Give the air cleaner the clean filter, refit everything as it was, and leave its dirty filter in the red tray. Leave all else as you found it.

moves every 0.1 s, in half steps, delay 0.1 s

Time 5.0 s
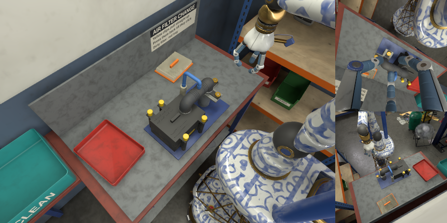C558 R575636384500600501430500428039t500472646i524513647m476513647e608561311

R494500503500514500500
R490498507501522499500
R486498509501530499500
R482498508501538499500
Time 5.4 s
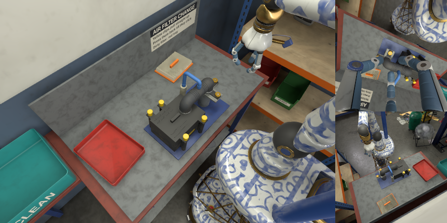C558 R573636386501600501420501441039t500472646i524513647m476513647e606560312

R479500511501546499500
R478502512503552500500
R474500514503558500500
R469500512503566500500
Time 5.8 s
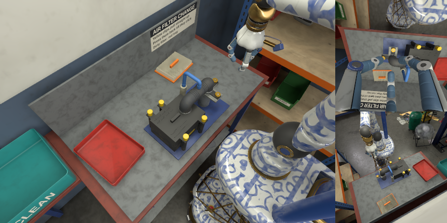C558 R568636388502600502403502476039t500472646i524513647m476513647e602560315

R465504514503570500500
R465504514503574500500
R462504514504578501500
R459506514504580501500
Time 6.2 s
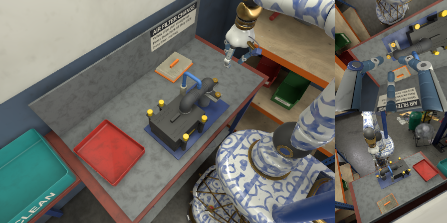C558 R560637391503600503405502531039t500472646i524513647m476513647e597560319

R459508514504582501500
R458510513503584503500
R458512510504584504500
R458512510504582504500
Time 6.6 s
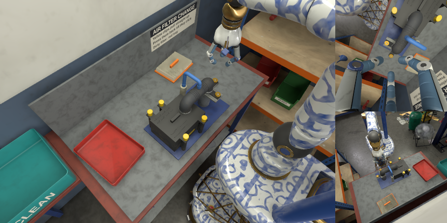C558 R550639394503600503442499582039t500472646i524513647m476513647e591561324

R459512509502582504500
R459512509502580504500
R461512507502576504500e484506523
R462512506502572504500
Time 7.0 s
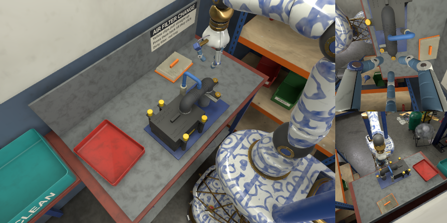C558 R541642395502600502499498600039t500472646i524513647m476513647e586562329

R468512505500568503500
R468512503500562503500
R470512502500556503500
R476510502500548503500e491506516
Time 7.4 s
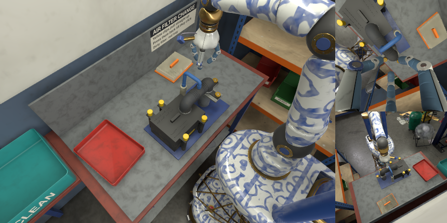C558 R534644396501600501545498589039t500472646i524513647m476513647e582564333

R479508502500542503500e496504516
R485506502499534501500
R486504501499524501500
R492504500499516501500
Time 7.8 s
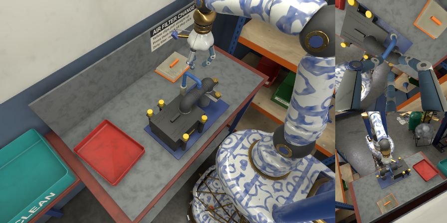C558 R530646396500600500567500575039t500472646i524513647m476513647e580565336

R497502500500508500500
hold
hold
R500510500
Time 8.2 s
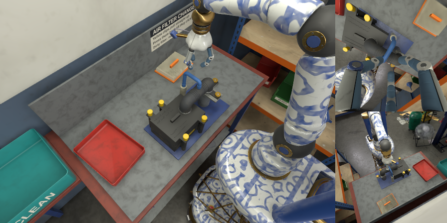C558 R530646396500600500569500572039t500472646i524513647m476513647e580565336

R500518500
R500518500
R500514500
R500508500
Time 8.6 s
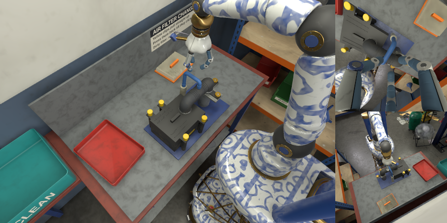C558 R530650396500600500569500572039t500472646i524513647m476513647e579565336

R500504500
hold
hold
hold
R500514497501502501500
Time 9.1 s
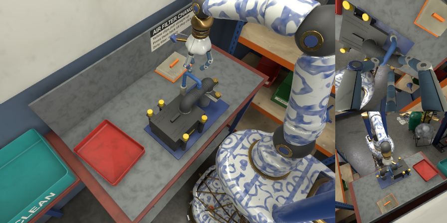C558 R530651396500600500569500572039t500472646i524513647m476513647e579565337

R501530496
R500538497
R499540499
R500538500
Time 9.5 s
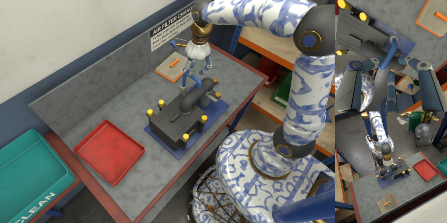C558 R530658396500600500570500572039t500472646i524513647m476513647e578566338

R500532500
R500520500
hold
hold
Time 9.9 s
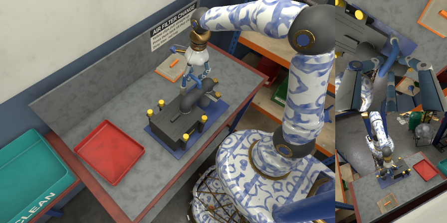C558 R529663396500600500570500572039t500472646i524513647m476513647e577567339

Rt500502500i497499500m503499500
Rt500505500i495498500m505498500
hold
Rt500505500i495497500m505497500
Rt500505500i495497500m505497500
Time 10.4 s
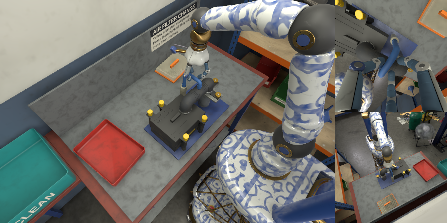C558 R529663396500600500570500572030t500476646i520512647m480512647e577567339

Rt500502500i495497500m505497500
Rt500499500i495497500m505497500
Ri495497500m505497500
Ri495497500m505497500
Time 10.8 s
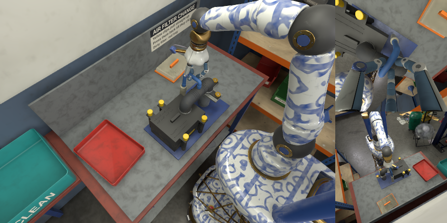C558 R529663396500600500570500572021t500477647i514509647m486509647e577567339

Ri495497500m505497500
Ri495496499m501499499
Rt500501500i498498499m502498499
Rt500515493i483490488m518489488
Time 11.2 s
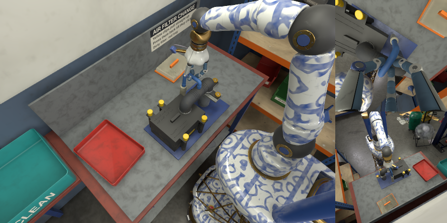C558 R530663396500600500570500572016t500476647i510506647m489507647e577567339

Rt500528485i469482473m532481473
Rt500537476i463477460m538477460
Rt500535477i465478461
hold
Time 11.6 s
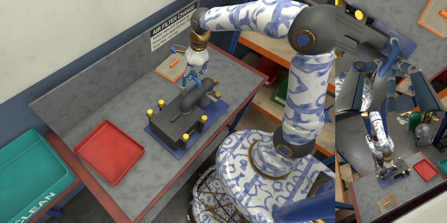C558 R529663396500600500570500572007t500480645i505505644m495505644e577567339

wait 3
R503496500
hold
hold
R501484499
R501474499
R501468499
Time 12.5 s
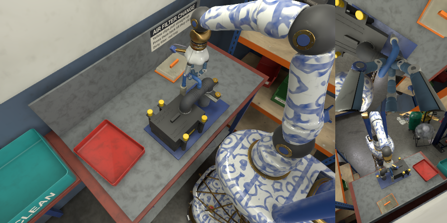C558 R529661396500600500570500572007t500480645i505505644m495505644e577566338

R503468500500496500500
R504482504500484500500
R503496508499472499500
R503500511499466499500
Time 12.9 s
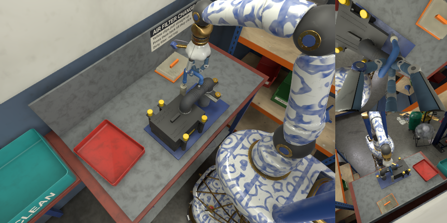C558 R530657397500600500561500579006t500480645i505505644m495505644e578566338

R505500510499464501500
R505500510499464501500
R503500511500464500500
R502500513500464500500
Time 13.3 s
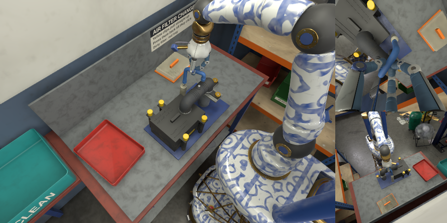C558 R531657399500600500537500593006t500480645i505505644m495505644e578566340

R500500511500464500500
R500500511500466500500
R499500513500464500500
R499500513500464500500
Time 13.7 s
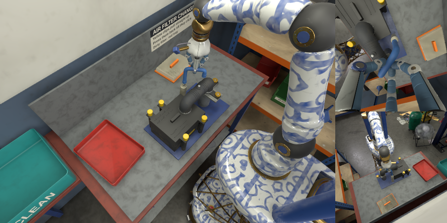C558 R531657402500600500510500599006t500480645i505505644m495505644e578567342

R498500511501466501500
R498500511501466501500
R496500510500464500500
R496500510500464500500
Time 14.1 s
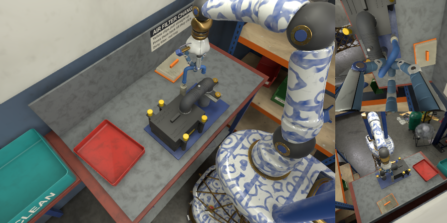C558 R530657404500600500483500599006t500480645i505505644m495505644e578568344

R495500512500464500500
R493500510500464500500
R493500510500466500500
R495500509500466500500
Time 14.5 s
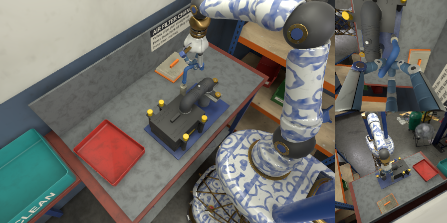C558 R529657407500600500457499590006t500480645i505505644m495505644e577569346

R493500507500464500500
R490500507500464500500
R492500509500464500500
R492500506500464500500
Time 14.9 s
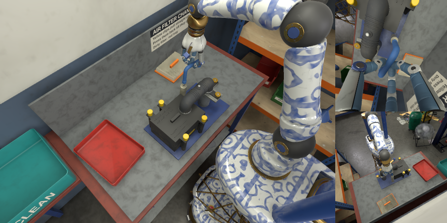C558 R527657408500600500434500575006t500480645i505505644m495505644e577570349

R493500504500468500500
R494500503500480500500
hold
R499498501
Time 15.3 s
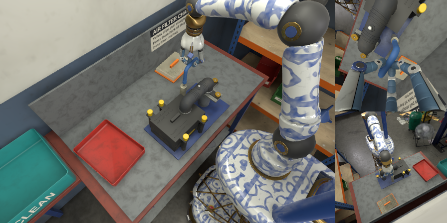C558 R526657409500600500423500564006t500480645i505505644m495505644e577571350

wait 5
R500500500
hold
hold
R500508500
R499516501499500501500
R499518501
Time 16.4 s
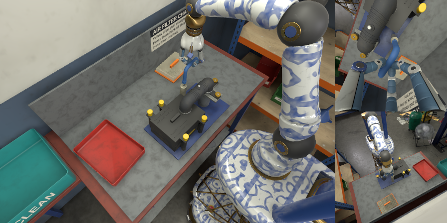C558 R526659409499600500423499564006t500480645i505505644m495505644e576572351

R500518500
R500516500
R499518499i466478462
R497516497
